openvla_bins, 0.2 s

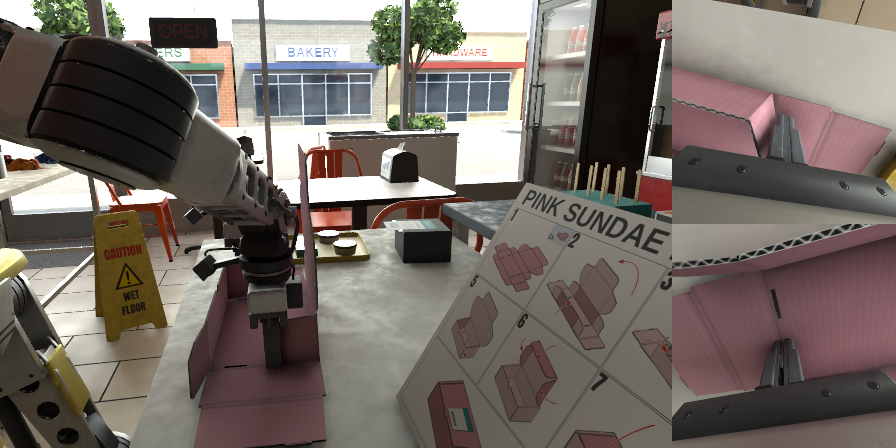R -88 186 642, 3 97 26, -13 -25 96, 3. L -179 111 884, 3 99 12, -12 -11 99, 0. Base. Camera 357, -2 -97 -25

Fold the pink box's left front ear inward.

128 128 128 128 128 128 7 136 133 109 128 128 128 0 128 128 128
